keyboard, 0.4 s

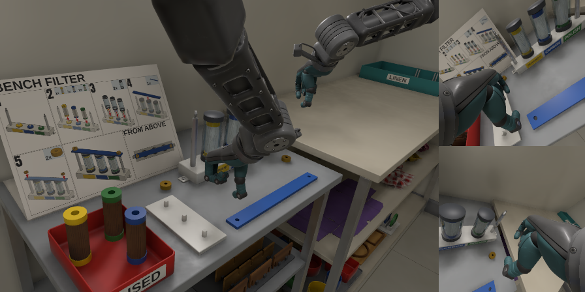R 250 278 879, -1 100 2, -3 -2 100, 28, tips 16 17 112, 16 77 108, 6 44 74, -10 40 65. L 49 407 616, 0 100 0, 68 0 -74, 28, tips 17 -17 113, 16 -76 107, 6 -44 74, -10 -40 66. Base. Camera 487, 4 44 90, 100 -9 0

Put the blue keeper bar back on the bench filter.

R> d27 f55 s21 q17 z2 thumb -1 -7 -7 index -1 6 1 middle 0 -1 1 ring 0 0 1 L> d23 f34 s11 q2 z3 thumb -1 6 -7 index -1 -8 2 middle 1 0 1 ring 0 0 1
